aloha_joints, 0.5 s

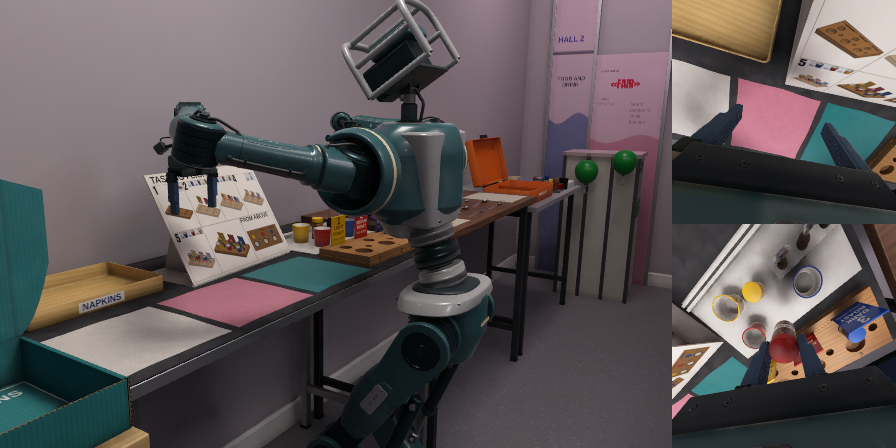R joints 116 69 -105 108 -78 96 68, 414 -342 1022, 0 0 -100, -50 -87 0, 37. L joints 110 55 -97 101 -76 98 -133, 452 268 1043, 0 0 -100, 0 -100 0, 110. Torso joints 365. Base. Camera -527 1252 1263, 50 -84 -19, -86 -52 0
[1.928, 0.955, -1.685, 1.764, -1.334, 1.706, -2.328, 1.00, 2.026, 1.205, -1.828, 1.882, -1.365, 1.683, 1.186, 0.33, 0.365, 0.000, 0.000, 0.000]

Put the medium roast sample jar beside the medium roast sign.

[1.927, 0.955, -1.685, 1.764, -1.334, 1.706, -2.328, 1.00, 2.080, 1.305, -1.774, 2.061, -1.312, 1.759, 1.315, 0.30, 0.365, 0.000, 0.000, 0.000]
